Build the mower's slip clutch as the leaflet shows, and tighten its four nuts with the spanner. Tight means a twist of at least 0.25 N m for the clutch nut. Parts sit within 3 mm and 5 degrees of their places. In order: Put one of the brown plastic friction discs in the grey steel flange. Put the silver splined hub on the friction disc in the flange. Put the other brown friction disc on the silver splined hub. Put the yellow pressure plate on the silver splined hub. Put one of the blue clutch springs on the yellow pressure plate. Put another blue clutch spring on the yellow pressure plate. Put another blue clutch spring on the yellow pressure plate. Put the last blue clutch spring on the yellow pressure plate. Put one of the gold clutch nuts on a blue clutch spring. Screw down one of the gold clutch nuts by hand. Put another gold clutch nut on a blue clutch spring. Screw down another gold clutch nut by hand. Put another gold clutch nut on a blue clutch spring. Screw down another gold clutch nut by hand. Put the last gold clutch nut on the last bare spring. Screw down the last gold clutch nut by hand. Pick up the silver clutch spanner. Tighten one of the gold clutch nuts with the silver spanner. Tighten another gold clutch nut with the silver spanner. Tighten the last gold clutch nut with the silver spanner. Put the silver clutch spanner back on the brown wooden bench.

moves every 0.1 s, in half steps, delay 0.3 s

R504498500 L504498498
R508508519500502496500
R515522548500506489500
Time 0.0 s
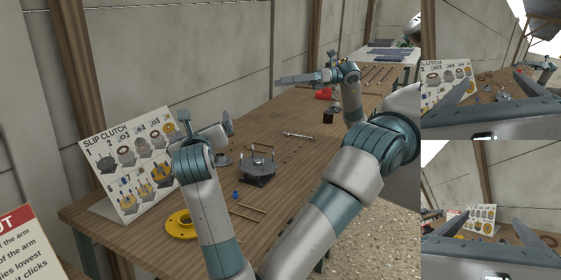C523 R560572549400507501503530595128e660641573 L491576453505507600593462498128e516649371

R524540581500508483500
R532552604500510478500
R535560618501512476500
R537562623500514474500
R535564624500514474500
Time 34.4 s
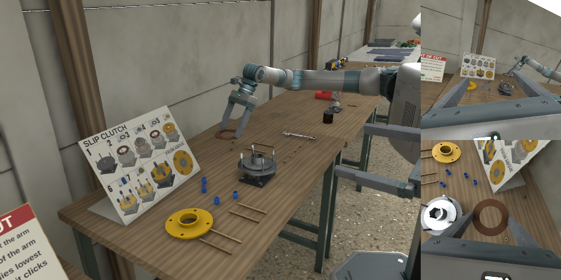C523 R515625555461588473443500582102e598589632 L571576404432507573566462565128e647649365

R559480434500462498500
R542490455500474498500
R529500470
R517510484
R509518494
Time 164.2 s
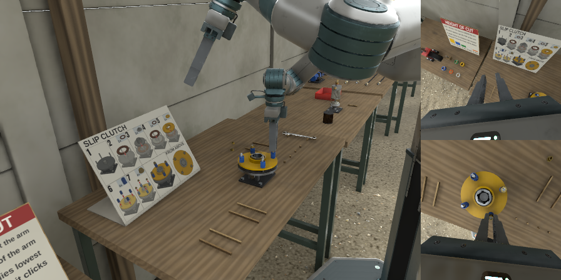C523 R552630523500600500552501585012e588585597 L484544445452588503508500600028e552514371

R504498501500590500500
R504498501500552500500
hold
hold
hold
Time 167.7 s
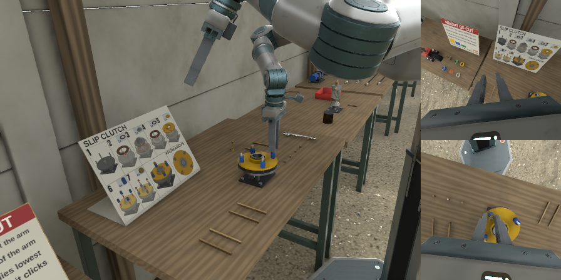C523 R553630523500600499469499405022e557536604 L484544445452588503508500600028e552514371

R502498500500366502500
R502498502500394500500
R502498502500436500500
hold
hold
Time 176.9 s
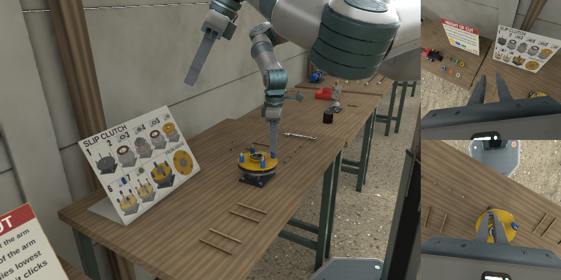C523 R553630523500600500451500413012e557537603 L484544445452588503508500600028e552514371

R502500502500636500500
R504500501500636500500
R505500503500636500500e528548507
R505500503498636500500
R505500503498636500500
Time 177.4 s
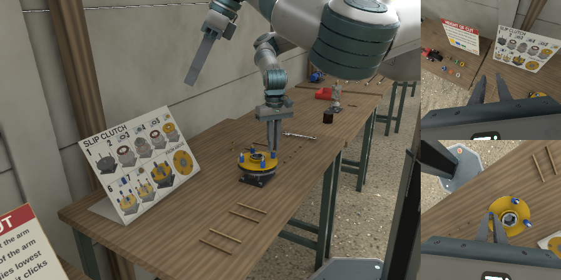C523 R553630523500600500400500496012e562547606 L484544445452588503508500600028e552515371

R505500503500636500500
R505498503500636498500e528548497
R504498501500634498500
R504498501500634498500
R504498501500636498500
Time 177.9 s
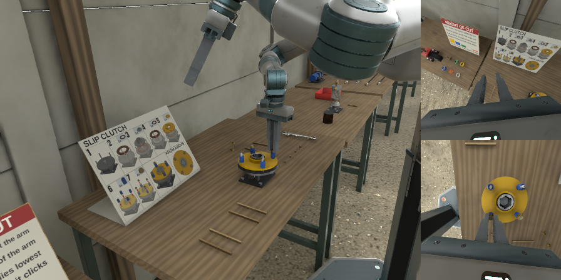C523 R552630523500600500443500582012e569558606 L484544445452588503508500600028e552514371

R504498501500636500500
R504498501500636500500e533550488
R504498501500636500500
R504498501498636498500
R504498501498636498500
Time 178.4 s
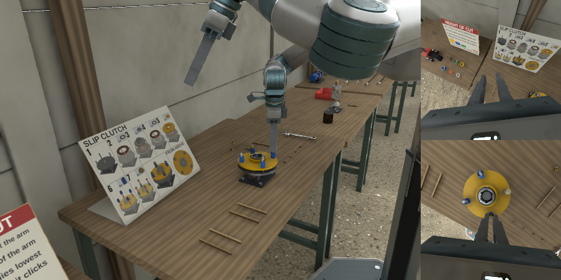C523 R552630523500600500539500592012e576569604 L484544445452588503508500600028e552514371

R504498501498614500500
R504498501500572500500
hold
hold
hold
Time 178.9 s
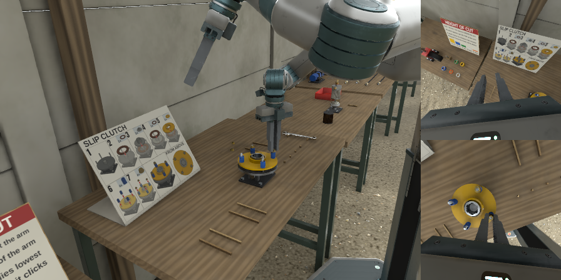C523 R553630523499600499595501532012e582578601 L484544445452588503508500600028e552514371

hold
R504498501500500500510
hold
hold
R502500500
R500500500500478500500
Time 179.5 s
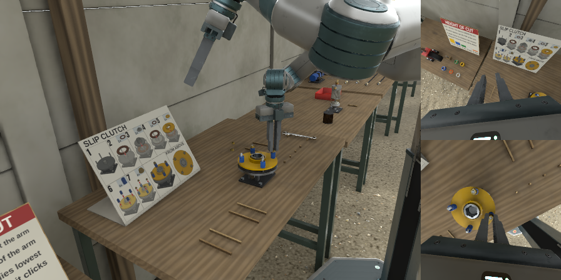C523 R553631523499600500597501524017e584580601 L484544445452588503508500600028e552514371

R500500500500436500500
R500498502500398500500
R502498502500374500500
R502498502500368500500e457440520
R502498502500364500500
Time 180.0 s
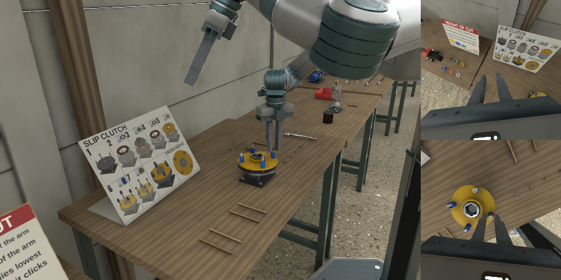C523 R553631523500600500593501536022e583579601 L484544445452588503508500600028e552514371

R502498502500364500500
R502498502500364500500
R502498502500366500500
R502496502500366500500
R502498502500366500500e466444506
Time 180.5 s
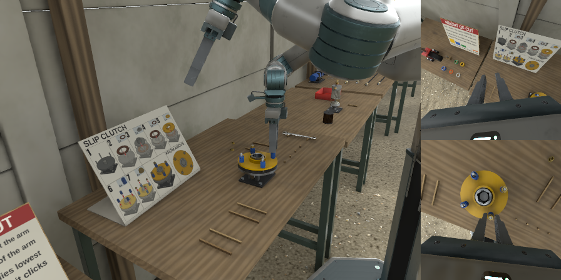C523 R553631523500600500514500599022e573565605 L484544445452588503508500600028e552515371

R502498502498364500500
R502498502498364500500
R502498502500364500500
R504498501500364500500
R504498499500364500500
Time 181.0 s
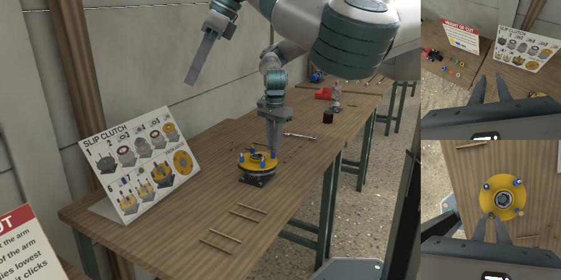C523 R553631523500600500424500565022e566554607 L484544445452588503508500600028e552514371

R502498500500366500500e470446491
R502498500500366500500
R502498502500366500500
R502498502500364500500
R502498502500364500500
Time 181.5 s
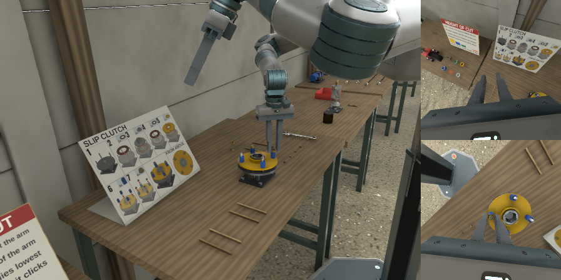C523 R553631523500600500405500470022e560543605 L484544445452588503508500600028e552515371

R502498502500364500500
R502498502500364500500e476448480
R502498502500364502500
R502498502500366502500
R502498502500366502500
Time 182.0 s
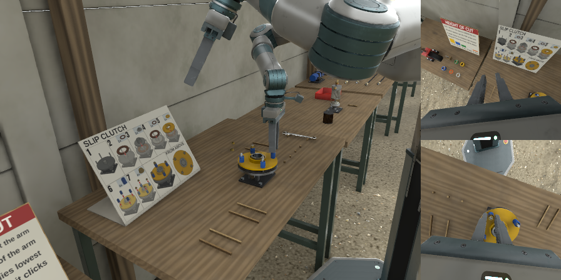C523 R553631523500600500474500403022e555533602 L484544445452588503508500600028e552515371

R502498500500386500500
R502498502500426500500
R502498502
hold
hold
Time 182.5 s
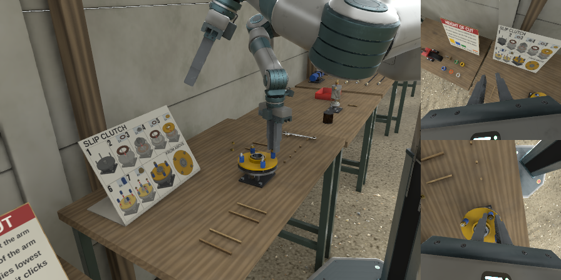C523 R553631523500600499563500423022e551524598 L484544445452588503508500600028e552514371

hold
R502498502500500500487
hold
R502500502
hold
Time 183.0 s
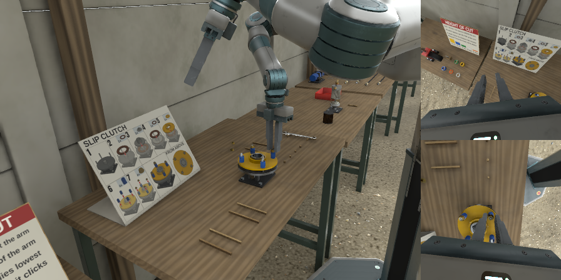C523 R553631523500600499569500428018e551523598 L484544445452588503508500600028e552514371

R502500500500520500500
R502500500500562500496e505516507
R502500500500604500500
R502500500500628500500
R502500502500634500500
R502500502498636500500
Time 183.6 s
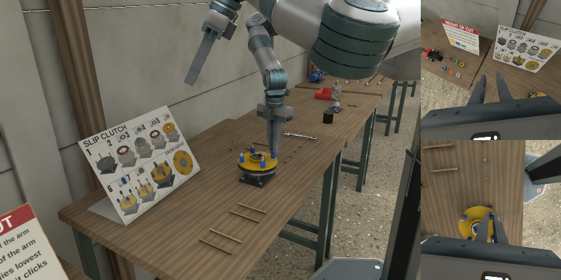C523 R553631523500600500554500416012e552525599 L485544445452588503508500600028e552514371

R502500502498636500500
R502500502498638500500e523548518
R502500502500636498500
R502500502500636498500
R502498502500636500500
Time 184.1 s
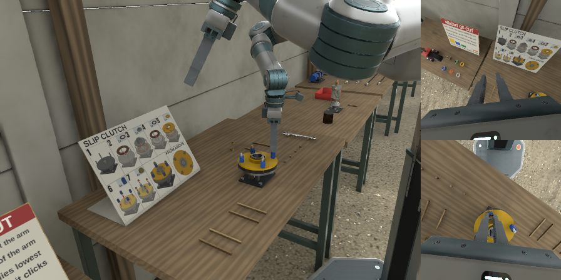C523 R553631523500600500459500409012e557537603 L484544445452588503508500600028e552514371

R503498504500636500500
R503498504500636500500
R503498504500636500500e528548509
R505498503500636500500
R505498503500636500500
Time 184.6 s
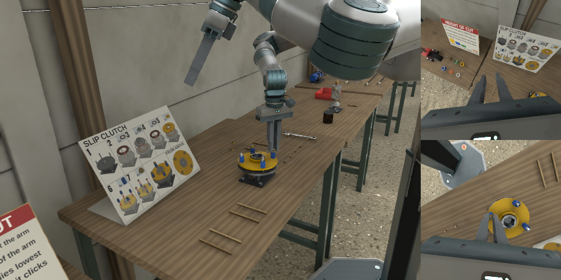C523 R553631523500600500401500486012e562547606 L484544445452588503508500600028e552515371

R505498503500634500500e526546500
R505498503500634500500
R505498503500636498500
R505498503498636498500
R505498503498636498500
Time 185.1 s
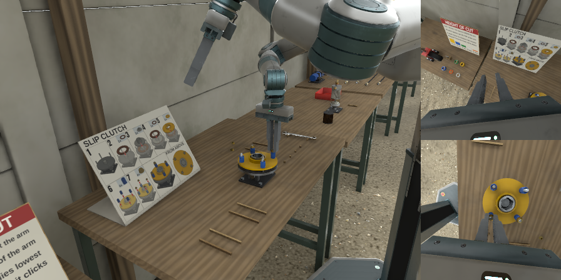C523 R552631523500600500435500576012e568558606 L484544445452588503508500600028e552514371

R504498501500636500500
R504498501500636500500e532550486
R504498501500636498500
R504498501500634498500
R504498501500634498500
